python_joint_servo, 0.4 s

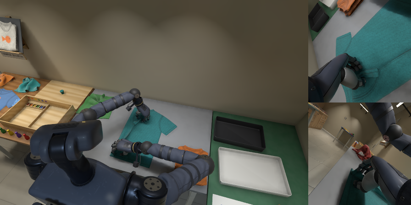R joints 60 38 -96 118 80 -15 -25, 336 77 29, 0 50 -87, -1 87 50, 31, tips 15 24 124, 21 70 125, 4 70 125, -13 71 122, -28 73 109. L joints 73 6 -73 48 82 -81 -59, 620 28 30, 4 34 -94, 12 93 34, 31, tips 15 -23 125, 21 -70 125, 4 -70 125, -13 -70 122, -27 -73 109. Torso joints 629. Base. Camera -108 -300 1020, 66 20 -72, 28 -96 -2
right.servo_j([1.042, 0.657, -1.680, 2.053, 1.395, -0.256, -0.436])
right.gripper.move(0.031)
right.move_thumb(0.015, 0.024, 0.124)
right.move_index(0.021, 0.070, 0.125)
right.move_middle(0.004, 0.070, 0.125)
right.move_ring(-0.013, 0.071, 0.122)
right.move_little(-0.028, 0.073, 0.109)
left.servo_j([1.275, 0.104, -1.270, 0.836, 1.428, -1.407, -1.029])
left.gripper.move(0.031)
left.move_thumb(0.015, -0.023, 0.125)
left.move_index(0.021, -0.070, 0.125)
left.move_middle(0.004, -0.070, 0.125)
left.move_ring(-0.013, -0.070, 0.122)
left.move_little(-0.027, -0.073, 0.109)
torso.move(0.629)
base.move(0.000, 0.000, 0.000)

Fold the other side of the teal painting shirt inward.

right.servo_j([1.058, 0.698, -1.697, 2.069, 1.494, -0.243, -0.535])
left.servo_j([1.280, 0.061, -1.269, 0.798, 1.421, -1.403, -1.024])
